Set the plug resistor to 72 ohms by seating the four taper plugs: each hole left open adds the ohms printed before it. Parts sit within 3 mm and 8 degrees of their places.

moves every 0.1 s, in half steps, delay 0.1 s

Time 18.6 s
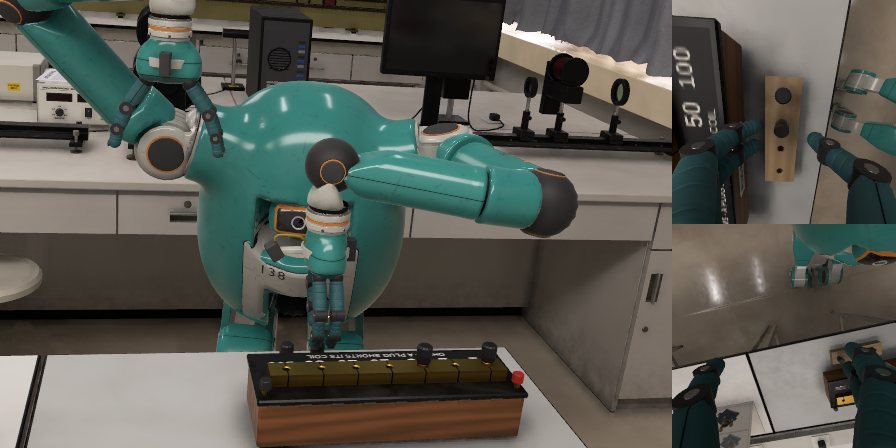C519 R449578551500600501600500504126t500425646i512574647m488574647e386535589 L508632522500600500479500598050t500534646i512467647m488467646e582584531

L500526498502500500500t500487500i500513500m500512500
L500526500t500487499i500513499m500512500
L500520500t500494499i500505499m500505500
L500512500t500492497i500506498m500506498
Lt500497500i500503500m500503500
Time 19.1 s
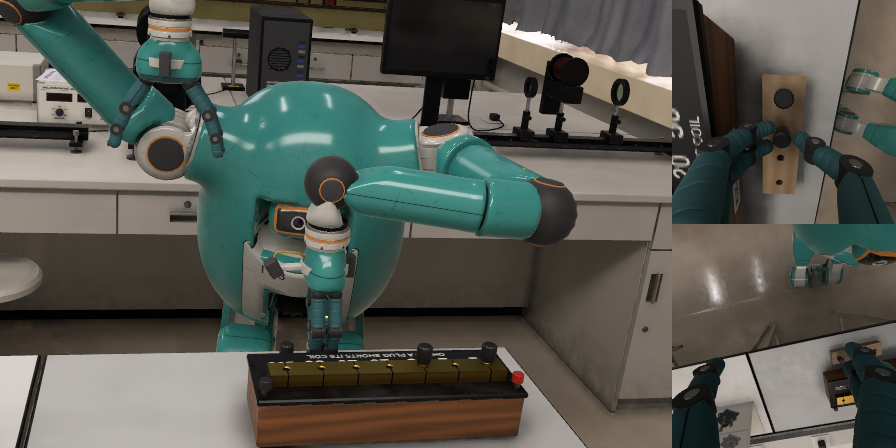C519 R449578551500600501600500504126t500425646i512574647m488574647e386535589 L508638522500600501479499598018t500517645i512483646m488482646e582587531

L500502500t500497501i500503501m500504501
Lt500503501i500498501m500500501
Lt500492496i500506497m500506497
L500500500t500482490i500514493m500514493
L500494500t500481491i500515494m500514494
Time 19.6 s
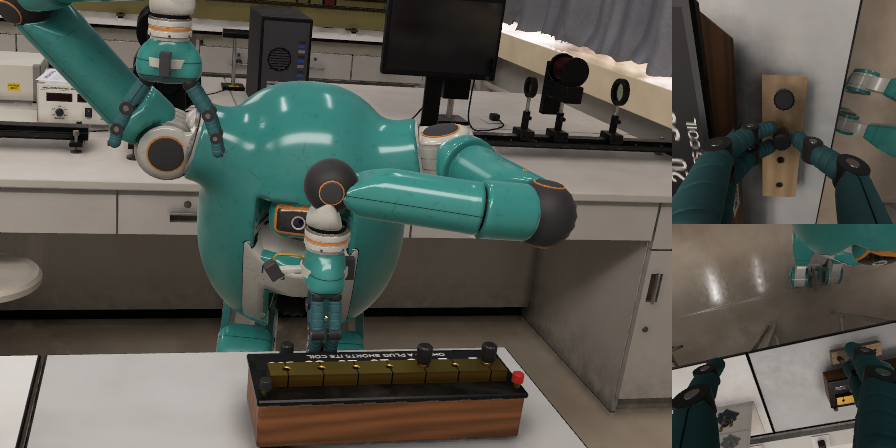C519 R449579551500600501600500504126t500425646i512574647m488574647e386535589 L508639522500600501479499598011t500514644i512486646m488486646e582587531

L500484500t500481491i500515494m500515494
L500472500t500481490m500516493e496476500
L502464498t500479490i500517493m500518493
L511452485t500479489m500518492
L524444468498500498500i500518492m500519492
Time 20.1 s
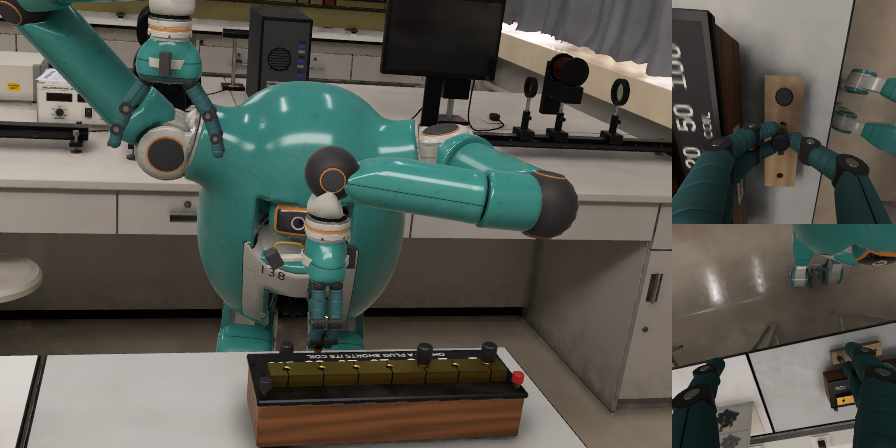C519 R449579551500600501600500504126t500425646i512574647m488574647e386535589 L508632521500600501479499598008t500512643i512487645m488486645e583582532

L539444451t500478489
L550448438498500500500i500519492
L555456430496502500500t500478488
L557464428496502498500
L555474430496500498500t500479489i500518492
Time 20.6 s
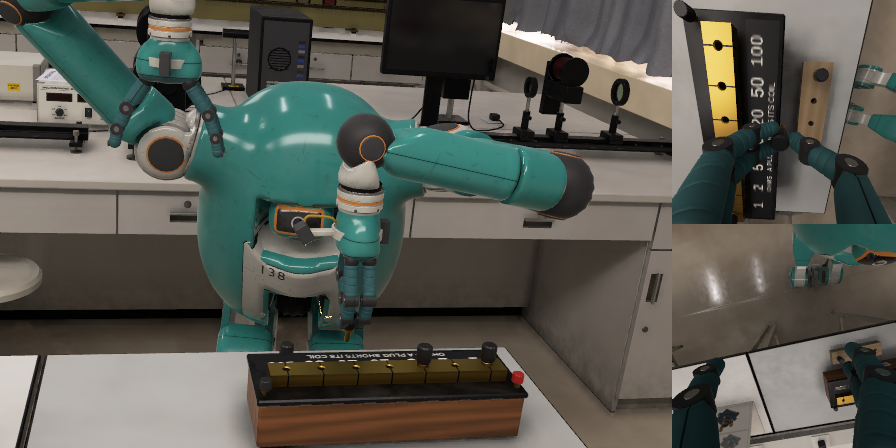C519 R449578551500600501600500504126t500425646i512574647m488574647e386535589 L520619506500600498480502598008t500512643i512487645m488486646e589576535

L550484436496500498500
L537500455
L522512472t500480490i500517492m500518492
L509512487
hold
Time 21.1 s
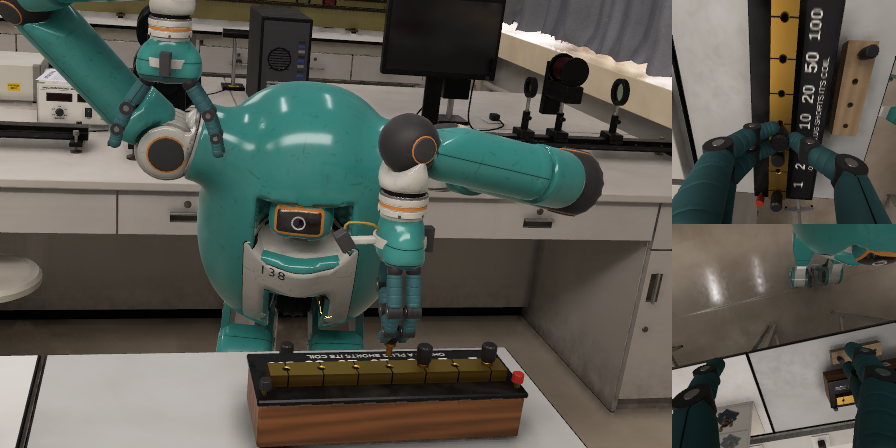C519 R449579551500600501600500504126t500425646i512574647m488574647e386535589 L530617493501600496480504598008t500512644i512487645m488486646e591577536

hold
hold
L500508502498500500500
L498514502496500498500
L498518502t500481491i500516493m500517493
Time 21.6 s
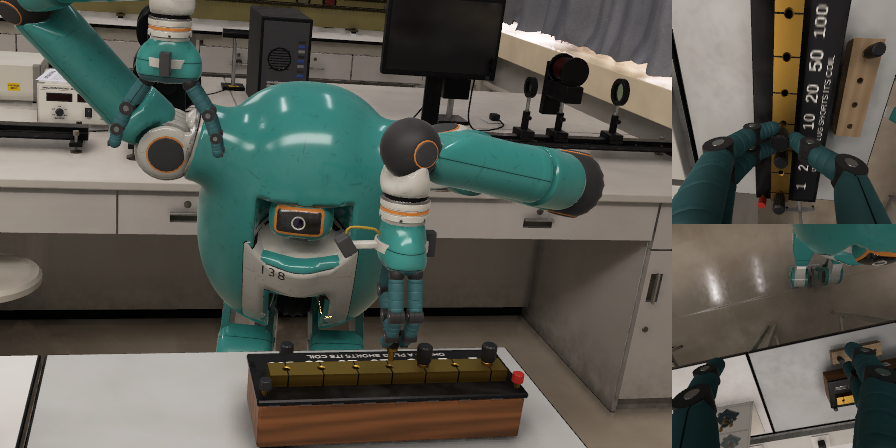C519 R449579551500600501600500504126t500425646i512574647m488574647e386535589 L530619493501600495480505598008t500512644i512487645m488486646e591577536

L500516500
L500516500
L500518500
L500518500
L500512500t500482491m500516493
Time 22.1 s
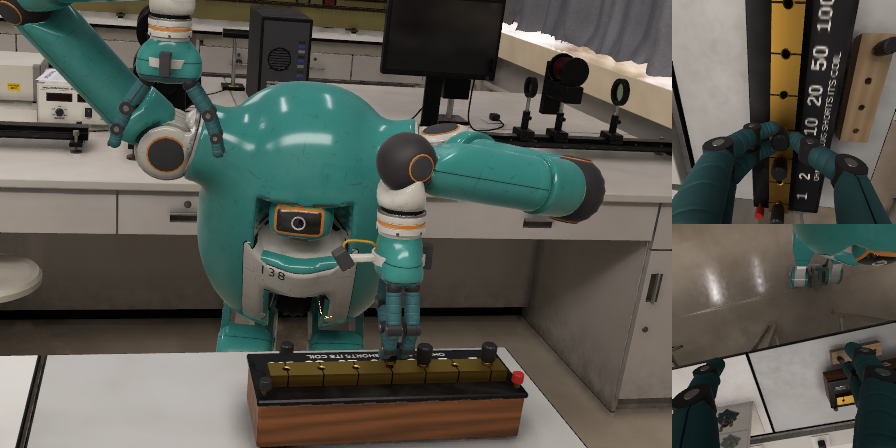C519 R449579551500600501600500504126t500425646i512574647m488574647e386535589 L530623493502600494480506598009t500512644i512487645m488486646e592579536

L500506500
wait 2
Lt500491496i500508497m500508497
Lt500500501i500501500m500501500
L500502500t500502500i500499500m500499500
L500498500t500503500i500498500m500498500
L500484500t500503500i500496500m500497500
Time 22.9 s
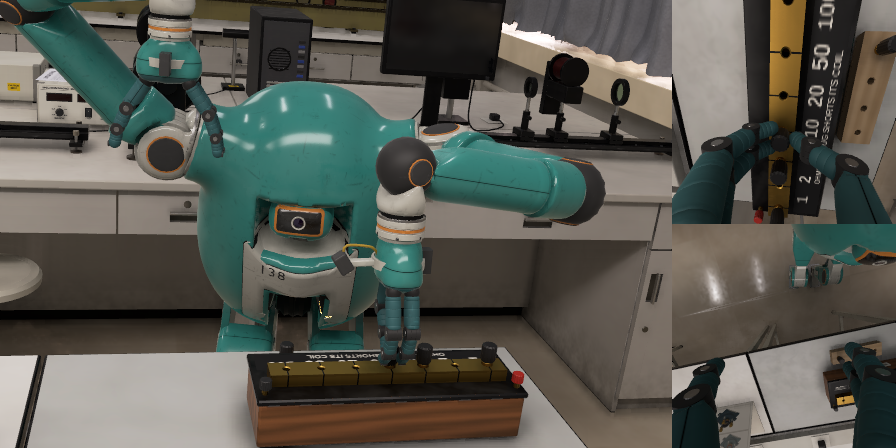C519 R449579551500600501600500504126t500425646i512574647m488574647e386535589 L530624493502600494480506598013t500515644i512485646m488484646e592579536

L496470502t500509500i500491500m500492500
L475468520t500517500i500483500m500483500
L451480538502500500500t500516501i500485501m500486501
L431500551504500502500e465494486
L422518560504498502500m500496500e461502485
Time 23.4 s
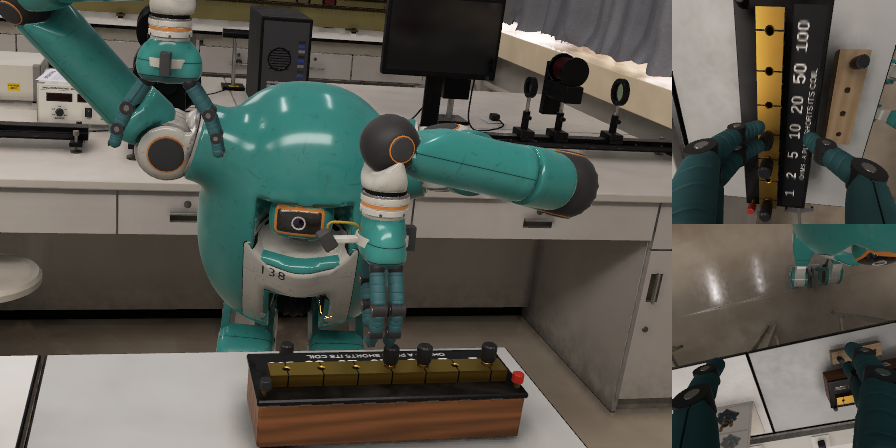C519 R449578551500600501600500504126t500425646i512574647m488574647e386535589 L521619500501600496480505598046t500532645i512469646m488469647e587577534

L420530562504498502500e455508483
L422538562504500502500
L426540557506500502500
L435542551506498502500
L454536535
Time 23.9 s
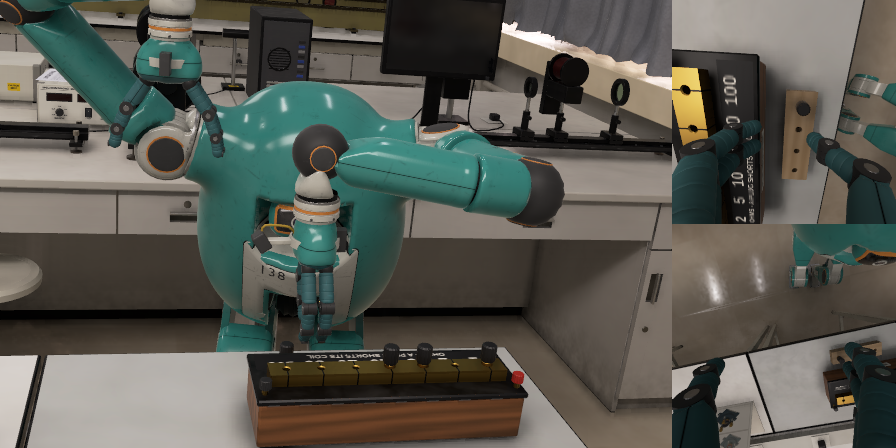C519 R449579551500600501600500504126t500425646i512574647m488574647e386535589 L501628516501600500479500598049t500533645i512467647m488467646e574581529

L471528522
L487516511
hold
hold
hold
L500510500t500492500i500509500m500508500
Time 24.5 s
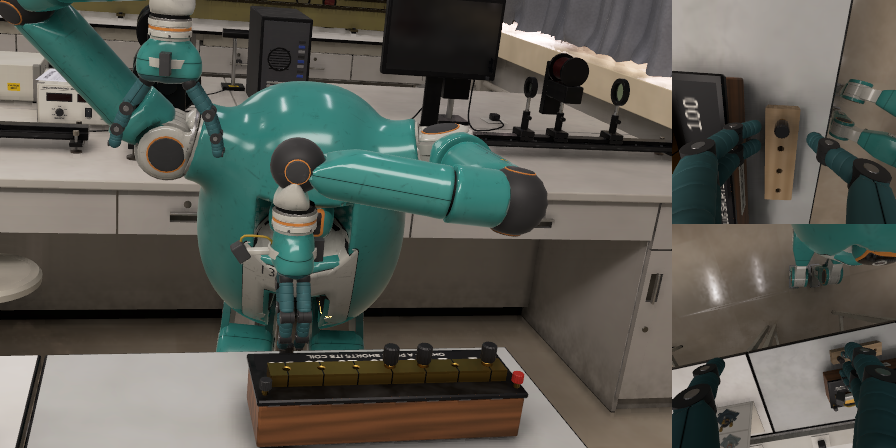C519 R449578551500600501600500504126t500425646i512574647m488574647e386535589 L497632519500600500479500598049t500533645i512467647m488467646e571583529

L500522500t500488500i500512500m500512500
L500526500t500488500i500512500m500512500
L500524498500502502500t500488500i500512500m500512500
L500518500t500495500i500504500m500505500
L502512500500500500500t500492497i500507498m500506498
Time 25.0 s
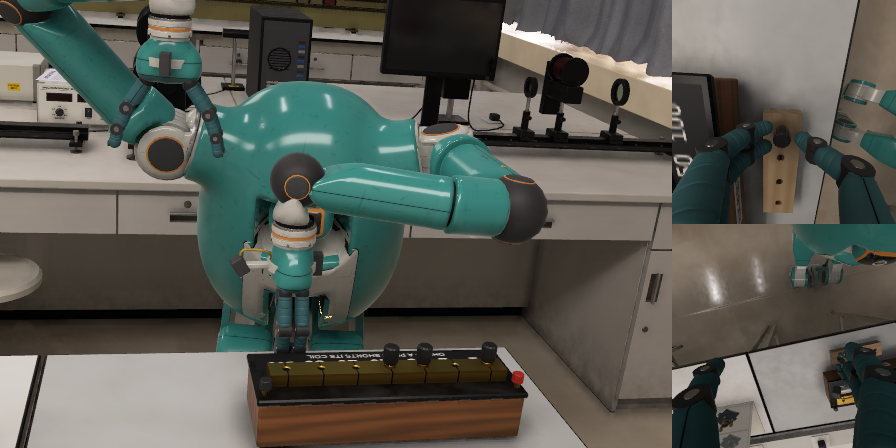C519 R449579551500600501600500504126t500425646i512574647m488574647e386535589 L497638519499600501479499598019t500518646i512482647m488482647e571586529

Lt500497500i500504500m500503500
Lt500497500i500505500m500504500
Lt500503501i500499501
Lt500496498i500504498m500503499
Lt500485493i500511495m500510496
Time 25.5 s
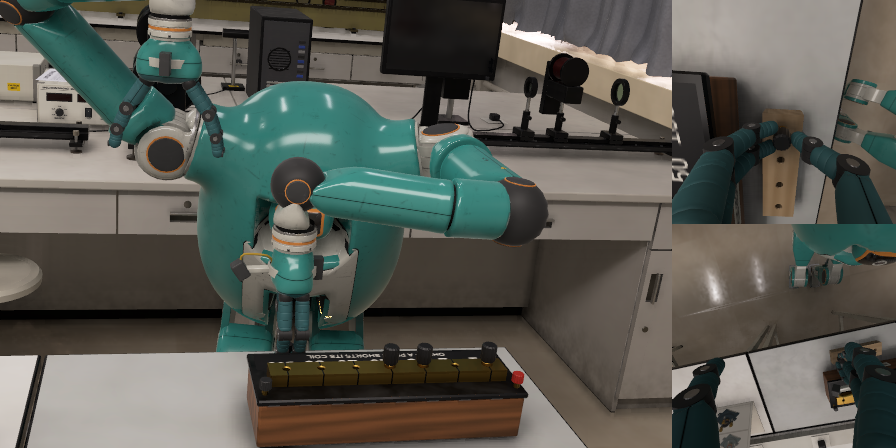C519 R449578551500600501600500504126t500425646i512574647m488574647e386535589 L497639519500600500479500598014t500516645i512485647m488485646e571586529

L500494500t500482492i500513494m500511495
L500486500m500511495
L500474500i500512496m500512495
L500464498
L501452484t500484493m500513495
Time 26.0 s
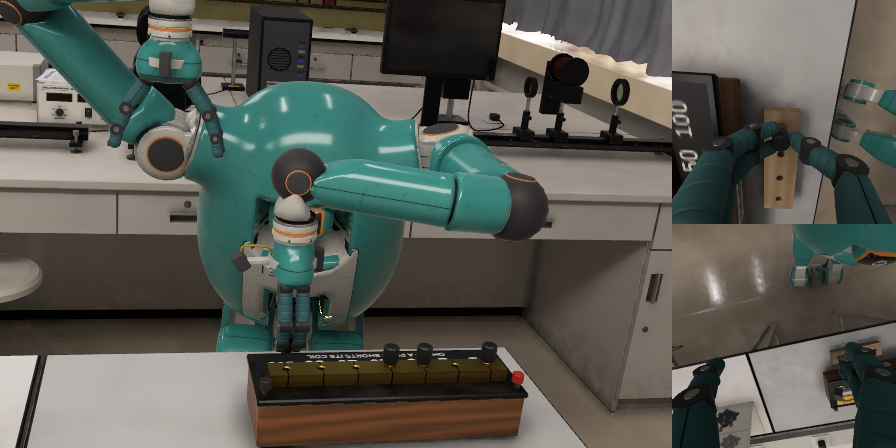C519 R449578551500600501600500504126t500425646i512574647m488574647e386535589 L497633519500600500479500598009t500513644i512487646m488486646e571584529

L502446466i500512495
L502446446498500498500
L501448428496500498500
L502454418496500498500
L502464416496502498500
